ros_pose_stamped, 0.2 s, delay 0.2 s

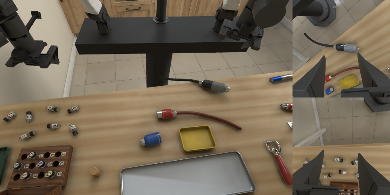R 369 -455 937, -1 -4 -100, 3 100 -4, 75. L 341 225 986, -5 -6 -100, 44 89 -7, 71. Camera 833 -88 1344, -58 0 -82, 1 100 -1
right_pose: {position: {x: 0.3695, y: -0.4555, z: 0.9368}, orientation: {x: -0.016, y: -1.000, z: 0.019, w: 0.003}}
right_gripper: {position: 0.0750}
left_pose: {position: {x: 0.3415, y: 0.2247, z: 0.9859}, orientation: {x: -0.229, y: -0.973, z: 0.033, w: 0.016}}
left_gripper: {position: 0.0710}

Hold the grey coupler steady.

right_pose: {position: {x: 0.3696, y: -0.4554, z: 0.9368}, orientation: {x: -0.016, y: -1.000, z: 0.019, w: 0.004}}
left_pose: {position: {x: 0.3691, y: 0.2257, z: 0.9618}, orientation: {x: -0.492, y: -0.867, z: 0.074, w: 0.028}}
left_gripper: {position: 0.0670}
